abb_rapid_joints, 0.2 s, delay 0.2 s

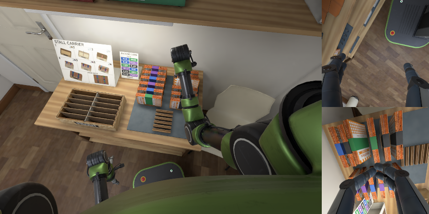R joints 1 18 104 -19 -84 -156, 615 -267 243, 3 -2 -100, -87 48 -4, 0, tips 0 -7 145, 12 6 146, -12 7 146. L joints 6 -30 110 0 -110 0, 224 236 -14, 17 2 -98, -98 -10 -17, 126, tips 0 75 145, 12 -74 147, -12 -74 147. Torso joints 718. Base. Head -15 62. Camera 94 -17 904, 45 -12 -89, -26 -97 0
T_ROB_R: MoveAbsJ [0.7,18.3,103.5,-19.0,-83.5,-156.3], vmax, fine, tool0;
T_ROB_R: g_MoveTo 0.0;
T_ROB_R: Set_thumb [0.0,-7.1,144.9];
T_ROB_R: Set_index [11.5,5.9,146.2];
T_ROB_R: Set_middle [-11.5,6.7,146.1];
T_ROB_L: MoveAbsJ [5.9,-30.2,110.0,-0.2,-109.7,-0.1], vmax, fine, tool0;
T_ROB_L: g_MoveTo 126.1;
T_ROB_L: Set_thumb [0.0,75.2,145.4];
T_ROB_L: Set_index [11.5,-74.1,146.5];
T_ROB_L: Set_middle [-11.5,-74.1,146.5];
Set_torso [717.7];
Set_base [0.0,0.0,0.0];
Set_head [-15.1,62.2];

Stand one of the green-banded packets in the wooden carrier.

T_ROB_R: MoveAbsJ [6.8,22.6,92.3,-13.5,-76.8,-161.4], vmax, fine, tool0;
T_ROB_R: g_MoveTo 13.6;
T_ROB_R: Set_thumb [0.0,-15.7,145.8];
T_ROB_R: Set_index [11.5,15.3,147.1];
T_ROB_R: Set_middle [-11.5,15.3,147.1];
Set_base [0.0,-0.1,0.0];
